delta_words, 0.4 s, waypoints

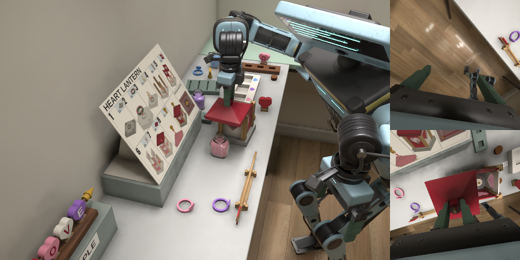R 96 667 1016, 0 100 0, 41 0 91, 25. L 282 621 494, 0 100 0, -22 0 97, 110. Base. Camera 889, -2 61 79, 100 3 0

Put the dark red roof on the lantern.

R right 31 up 1 away 70 tipaway 0 close 24 L right 0 B500500500
